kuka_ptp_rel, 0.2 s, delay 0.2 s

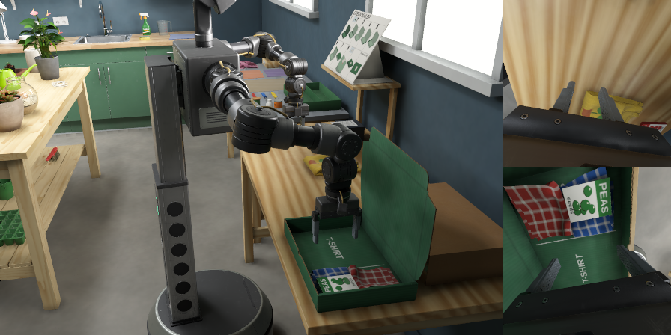R joints 92 98 -106 102 -77 -3 8, 277 -648 932, 0 0 -100, -100 7 0, 106. L joints 91 34 -107 110 -67 -2 68, 474 199 931, -2 -14 -99, 99 -11 0, 44. Torso joints 798. Base. Camera -238 -1686 1658, 23 88 -41, 96 -27 -2

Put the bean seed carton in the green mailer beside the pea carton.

R: PTP_REL {A1 -0.95, A2 -1.67, A3 0.25, A4 5.69, A5 0.14, A6 -1.60, A7 6.37}
